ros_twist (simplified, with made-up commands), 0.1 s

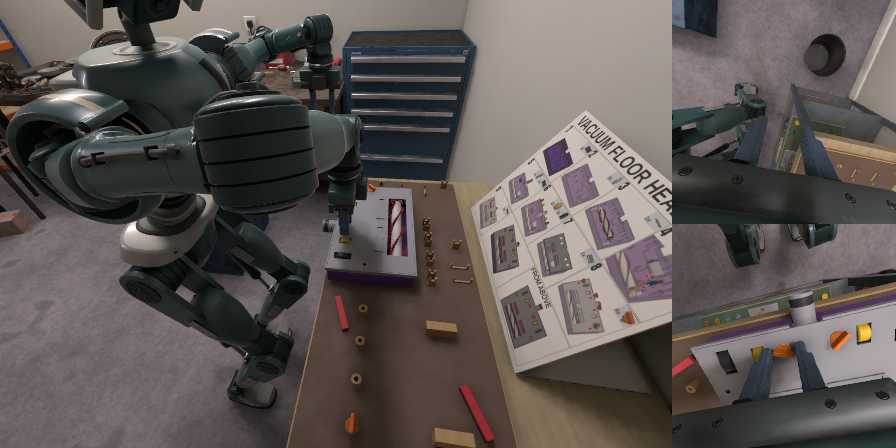R 368 -42 72, 1 0 -100, 2 100 0, 28. L 260 346 165, 0 1 -100, 100 0 0, 40. Base. Camera 430 -528 507, -13 74 -66, 99 14 -4

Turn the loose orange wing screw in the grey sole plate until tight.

right_twist: {linear: {x: 0.001, y: -0.007, z: 0.000}, angular: {x: -0.01, y: 0.00, z: 2.27}}
right_gripper: {position: 0.038}
left_twist: {linear: {x: 0.000, y: 0.000, z: 0.000}, angular: {x: 0.00, y: 0.00, z: 0.00}}
left_gripper: {position: 0.040}
cmd_vel: {linear: {x: 0.000, y: 0.000}, angular: {z: 0.00}}
